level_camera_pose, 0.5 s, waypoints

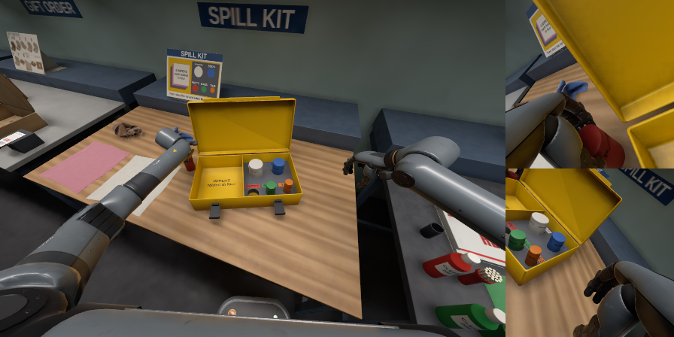R 355 457 370, 1 100 0, -29 0 96, 44, tips 17 16 124, 26 77 125, 6 77 125, -13 40 66. L -329 589 605, 0 100 -1, 29 0 -96, 40, tips 16 -16 123, 26 -73 124, 6 -72 124, -13 -40 62. Base. Head 3 48. Camera 669, 0 74 67, 100 0 0
R589614342501600500471500596044t500500500i500500500m500500500r500500500 L418647401500600499529500404040t500500500i500500500m500500500r500500500 B500500500 E500500

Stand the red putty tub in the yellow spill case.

Rm500499500 L418645401500600500529500404026t502475495i499513497m500512496r500499495
